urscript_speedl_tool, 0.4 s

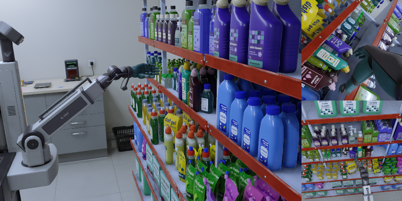R 14 319 1662, 97 7 -24, 24 0 97, 93, tips 15 -13 120, 22 107 117, 4 109 121, -12 109 117, -28 105 96. Base. Camera 832, -1 27 96, 100 4 0

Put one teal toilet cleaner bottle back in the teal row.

speedl(in_tool([-0.007, -0.024, -0.044, 0.00, 0.00, 0.00]), a=5)
rq_move(0)
set_thumb([-0.001, -0.011, -0.007])
set_index([0.000, 0.010, -0.006])
set_middle([0.000, 0.009, -0.007])
set_ring([0.000, 0.012, -0.006])
set_little([0.000, 0.009, -0.006])
set_base([0.000, 0.000, 0.000])
